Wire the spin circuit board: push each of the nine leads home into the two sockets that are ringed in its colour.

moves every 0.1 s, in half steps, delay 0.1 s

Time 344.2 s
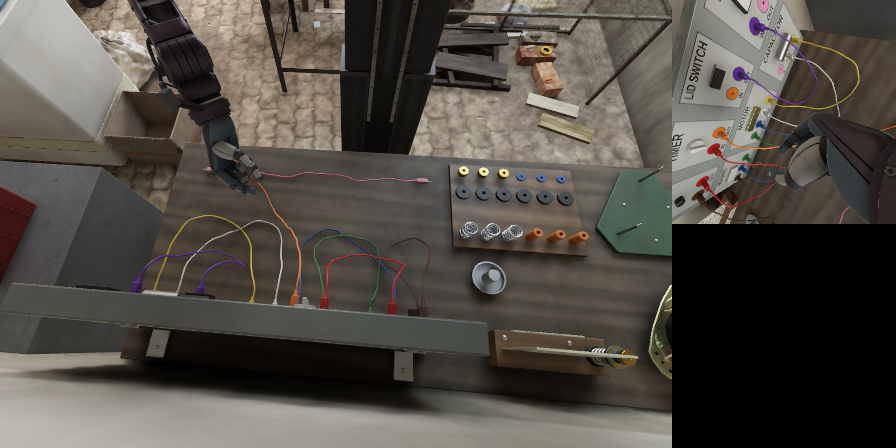C569 R461619314576531442445577468010t513523604i513556605m505536562r492534556l482533550e415571406

R474540546479492551500
R475538544484494553500
R477536543489496553500
R478536542496500555500
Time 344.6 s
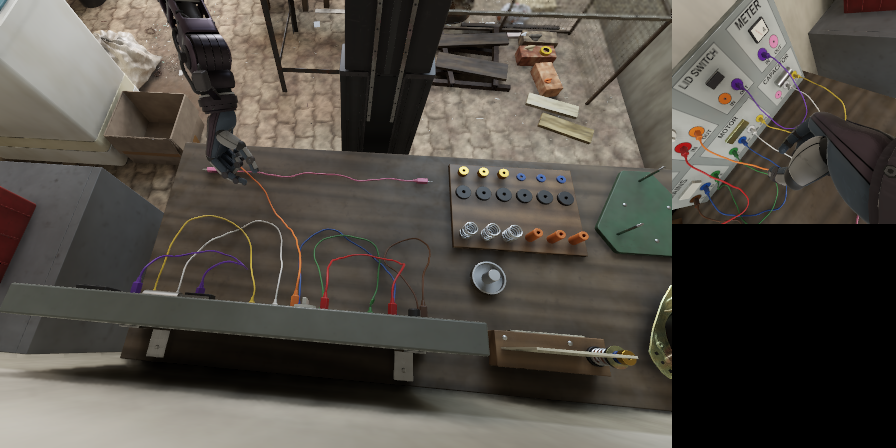C569 R454628323563550441423546456010t513523604i513556605m505536562r492534556l482533550e423580421

R480534537502502555500e538534541
R481532536509504554500e530528527
R483530532516504553500e522526512
R483530532520504552500e517524501
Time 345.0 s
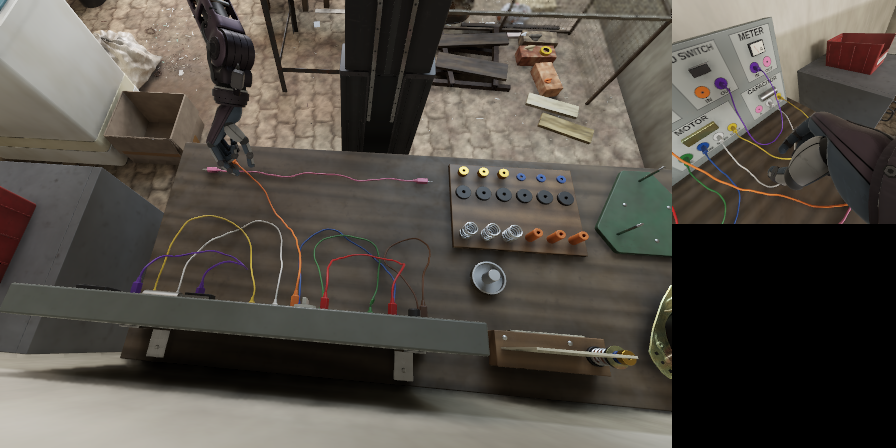C569 R449636332537575444410514459010t513523604i513556605m505536562r492534556l482533550e430587427

R484530530528504548500
R483530529532504547500
R485528528536500543500
R485528525538498538500e537546493
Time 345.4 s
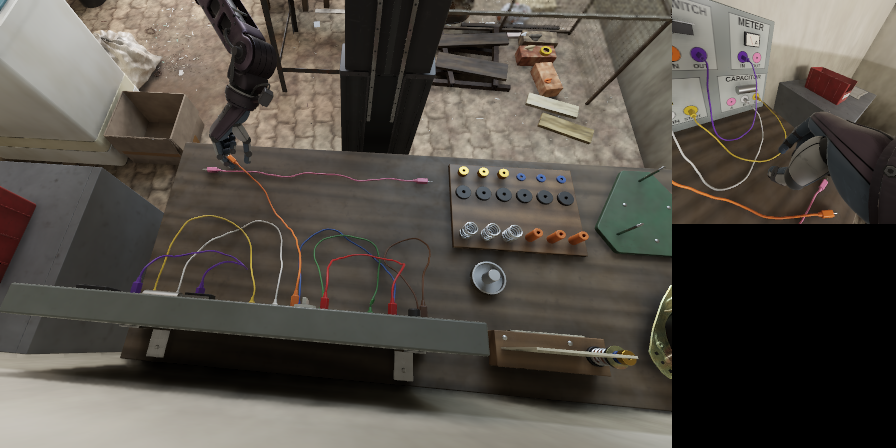C569 R444643339507593463408491461010t513523604i513556605m505536562r492534556l482533550e432592424

R486526521537498534500e608590526
R488526522537498531500e657606532
R489528526540496531500e651586514
R485532528544492530500e623560496
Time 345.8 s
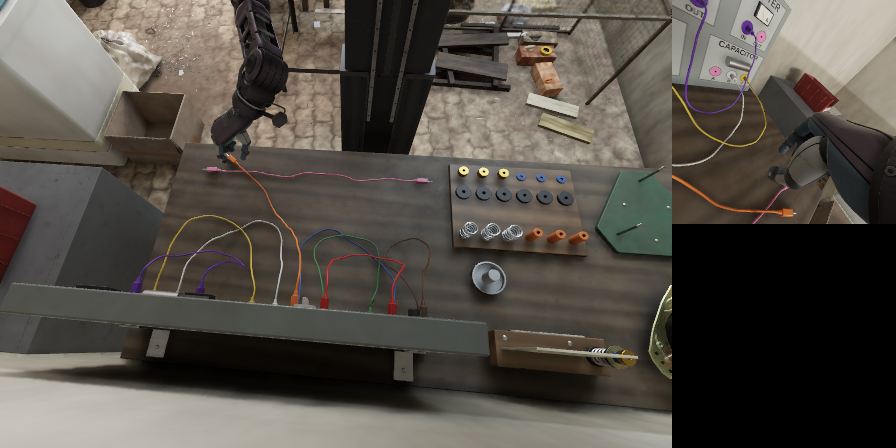C569 R440649345484598490413481455010t513523604i513556605m505536562r492534556l482533550e459611428

R482534528547490528500e588540487
R480538529548490526500e557524486
R479542530548488526500e539516486
R477544532549484523500e533512489
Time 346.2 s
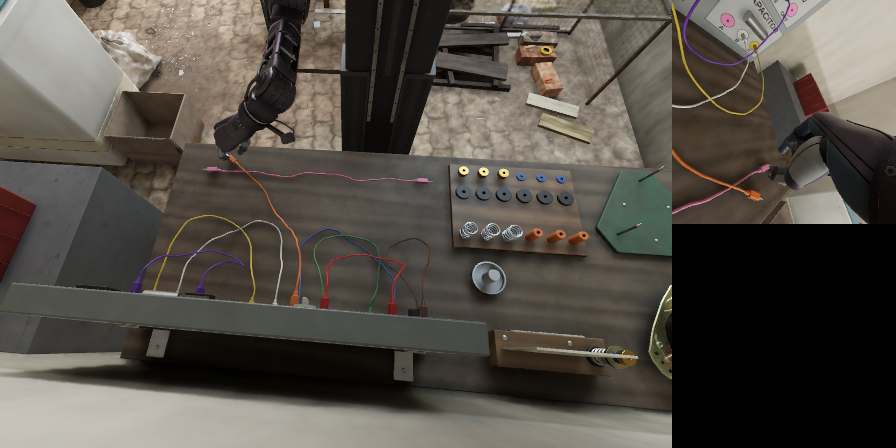C569 R435657353465591522420483442010t513523604i513556605m505536562r492534556l482533550e473617425

R477550534550484522500e532510490
R479556536547484519500e522508491
R482558530542484516500e505506490
R486554521534486510500
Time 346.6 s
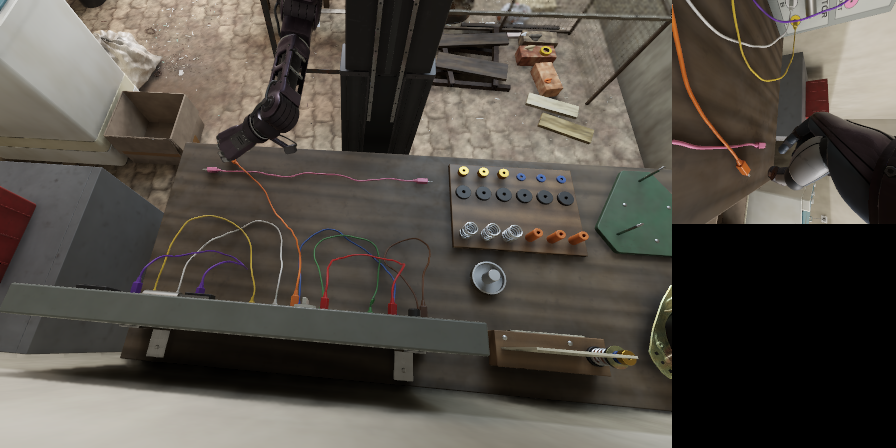C569 R429668361449573545430495429010t513523604i513556605m505536562r492534556l482533550e478619423

R492544510521490505500
R497530503508496503500
R500516500501500501500
hold
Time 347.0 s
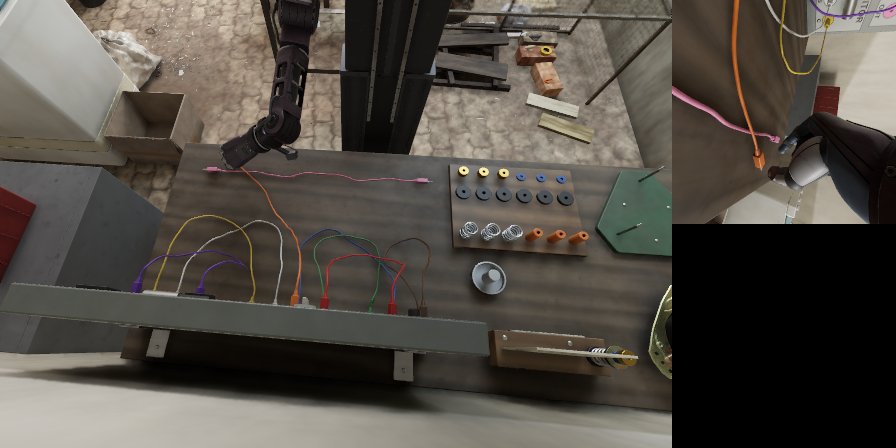C569 R428675363445567550433500426010t513523604i513556605m505536562r492534556l482533550e477620421

hold
R501502499
R497510503501500501500
R493520507
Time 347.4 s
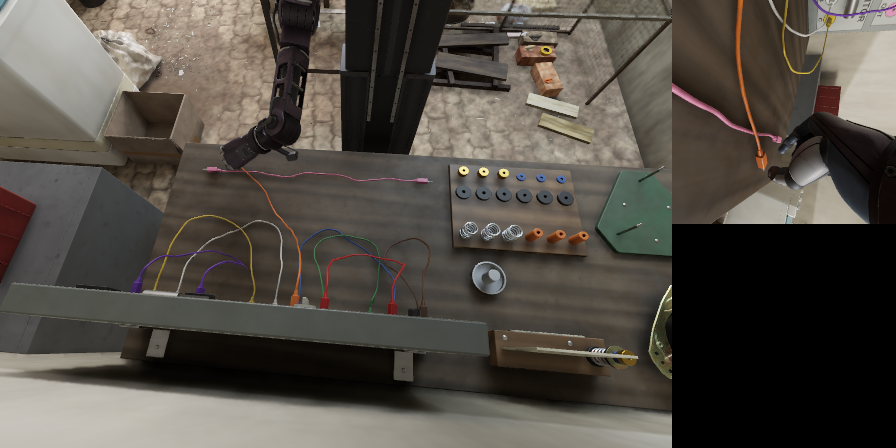C569 R428676363445566550433500426010t513523604i513556605m505536562r492534556l482533550e477620421

R491528505503500503500
R494530503504500504500t500504500i500496500
R499524501
R501514499t500504500
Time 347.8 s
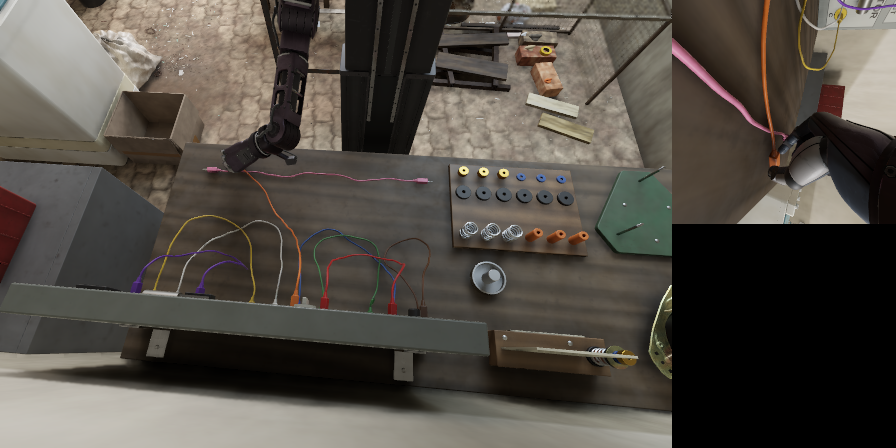C569 R426682364443564552433500426006t513525604i513553605m505536562r492534556l482533550e476621418

R503508500t500504500i500496500
Rt500504500i500496500
Rt501504500
R500504500t501504500i501494500
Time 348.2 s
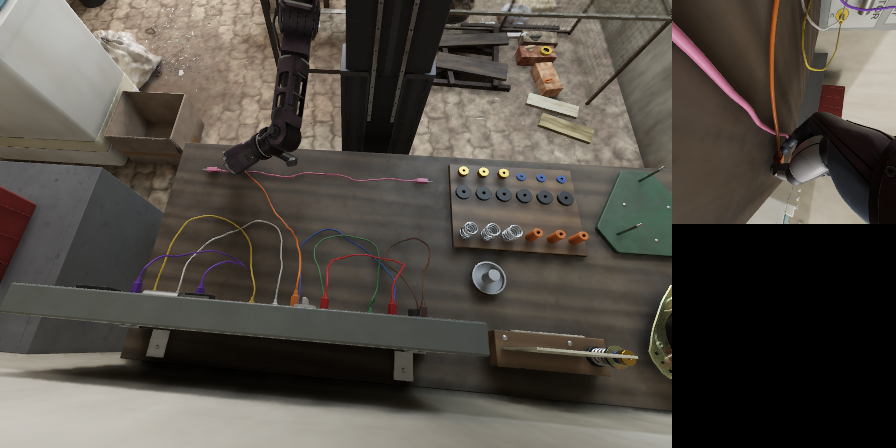C569 R426682364443564551433499426002t512529604i513552606m505536562r492534556l482533550e476621418

R501498501t501505500i501493500
R501488501t501503499i501496499
R501470501t501507497i502492496m500500498r500500498l501500499
R503456500i501493497m500500497l501500498
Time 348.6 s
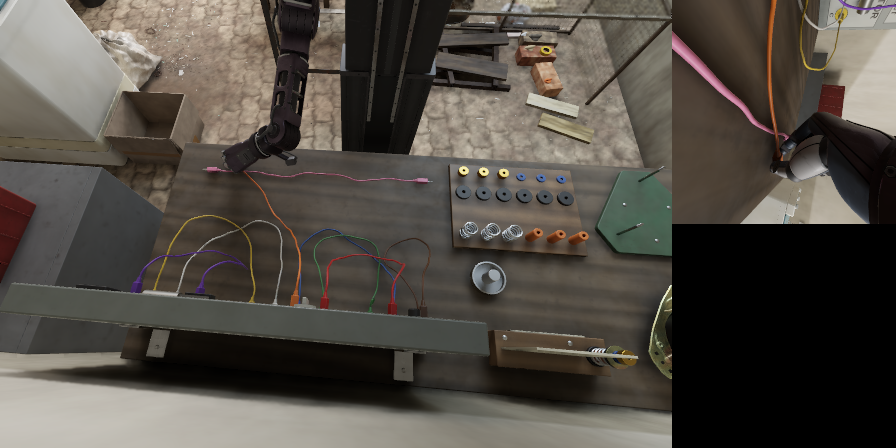C569 R426679365443564551433500426001t513530605i513550606m505536562r492534555l482533549e476620420

R501460499t500505498i500496498r500500497
R501470499m500500497l500500498
R501484499r500500498
Rr500501498
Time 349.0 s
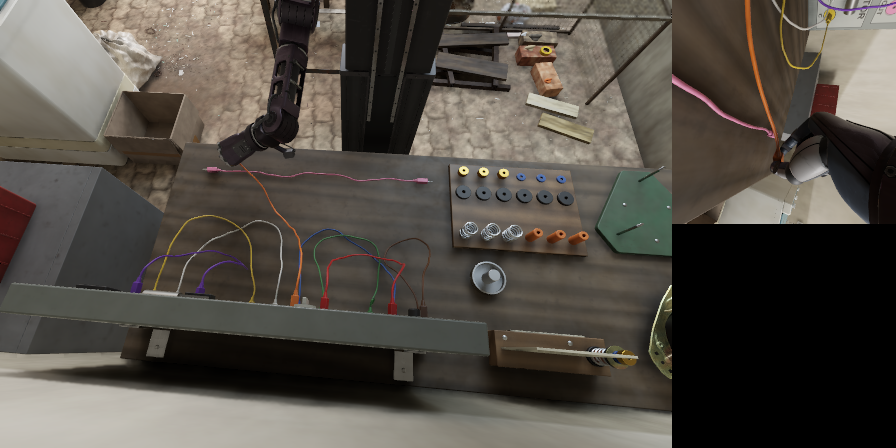C569 R426673365443564551433500426001t512530604i513550605m505536559r492533552l482533547e476619422

hold
hold
R503486497t501508498i501492498m500500499l500501499
R503472494500498500500t501511497i502489497m500500498r499501498l500501498
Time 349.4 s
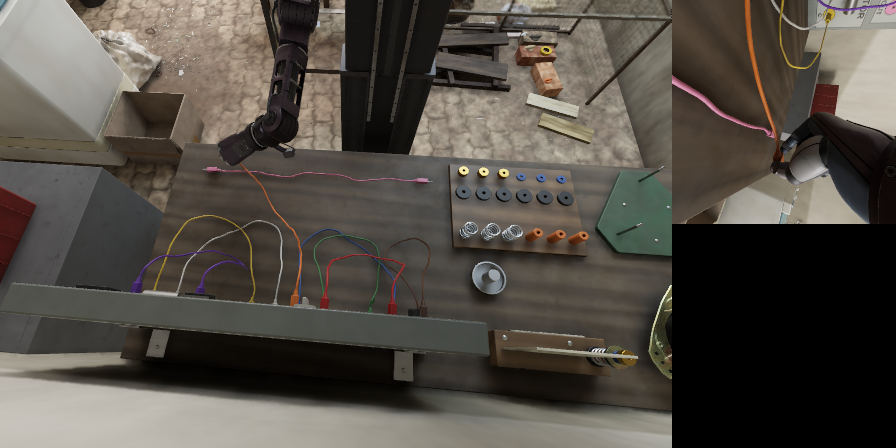C569 R426672364443564551433500426001t512530604i513550605m505536558r492534551l482533547e476619422

R511458476504488502500t501511496i502489496m500500497
R520446457508476503500t501511496i502489496r500500498l500500498e504502496
R528444433511466503500m500500498r500501498l500501498e502504487
R533452424511460503500t502513496i502488496m500501498
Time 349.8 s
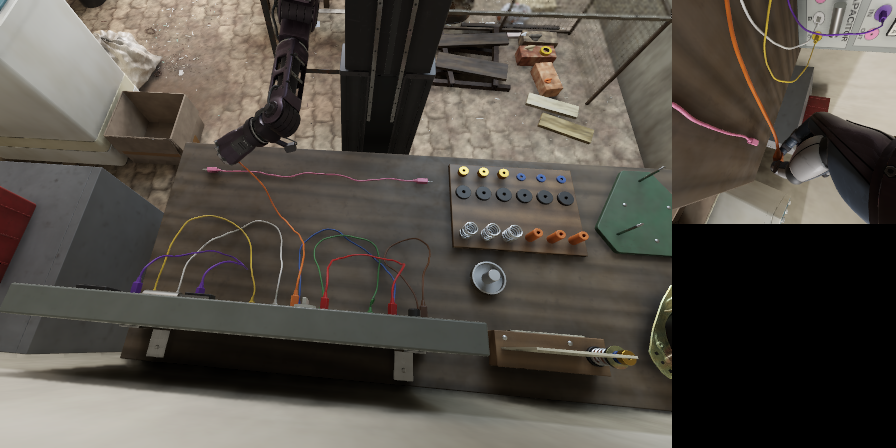C569 R429661356435561545446503416000t512530604i513550605m505537555r492535549l482534544e476620421

R532460422513454505500t501511496i501489496
R530466426515450505500m500501498r500501499e486504485
R528472436515450505500t502514495i502486495e493504490
R527476443513450505500t502516494i503484494e490500495
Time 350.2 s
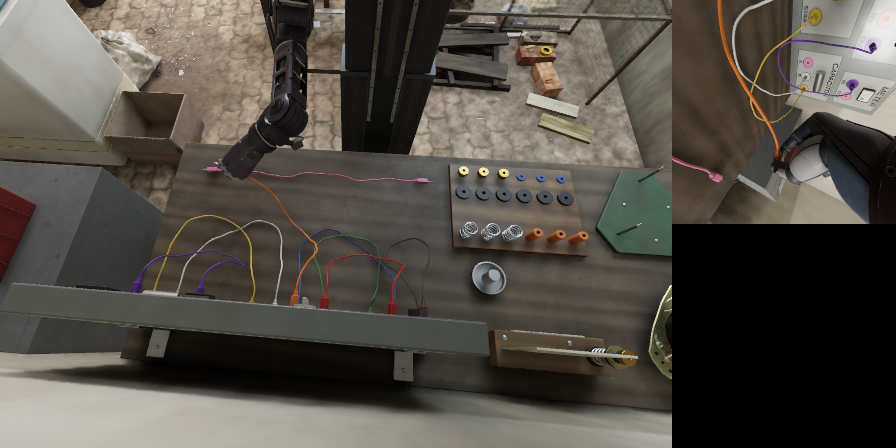C569 R435653340420555525478512403000t512531604i513550605m505538553r492536547l482535543e473620418

R525476447513448505500t502518493i503482493e470494497
R522476450514448503500t503521491i504480491
R519478453514448503500t503523490i504477489
R518480454514450503500t504524489i505476488
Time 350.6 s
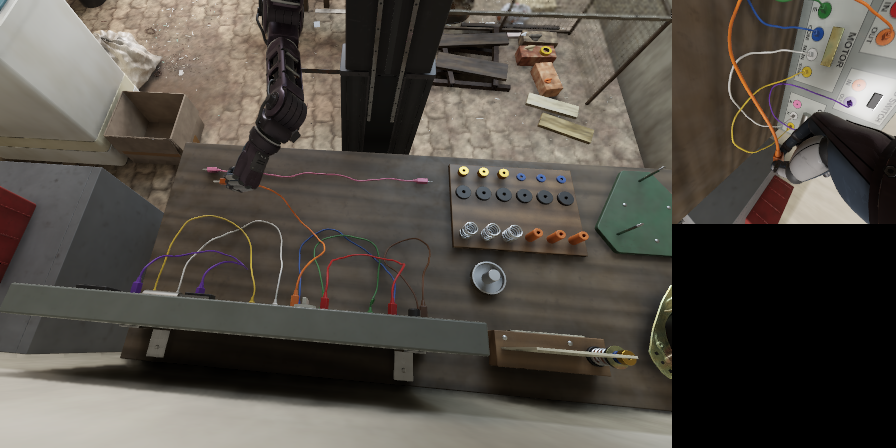C569 R439648328414551498515521403000t512531604i513549605m505538553r492536547l482535543e464618416

R518480454515450505500t503524489
R519480456515450505500
R518478454514448503500
R518478454514450503500
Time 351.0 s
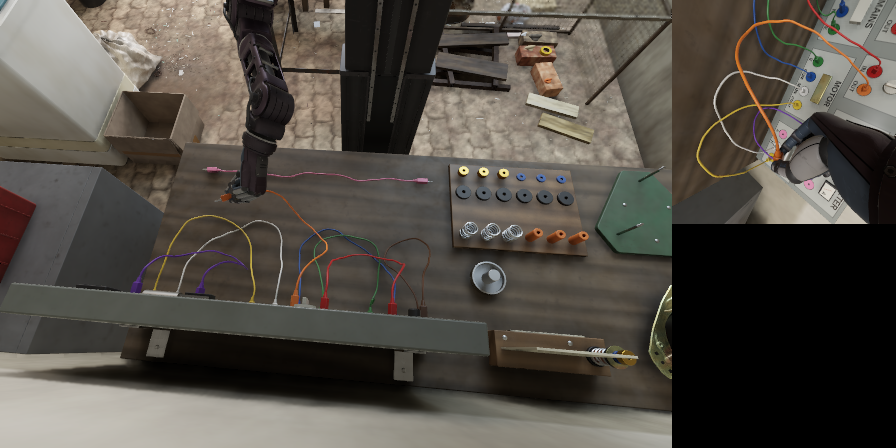C569 R443644317418549471548533419000t512531604i513549605m505538553r492536547l482535543e447612411

R519478450514450503500
R519476447514450503500
R520474441514450503500
R521472437514448503500
